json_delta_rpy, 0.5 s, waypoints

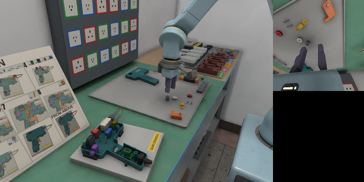R 452 60 86, 0 1 -100, 8 100 1, 33. Base. Camera 200 674 414, 48 -75 -46, -84 -55 1

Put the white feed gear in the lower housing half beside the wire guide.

{"arm": {"position": {"x": -4.7, "y": -63.0, "z": -40.5}, "rotation": {"roll": -0.4, "pitch": 0.1, "yaw": 12.5}}}
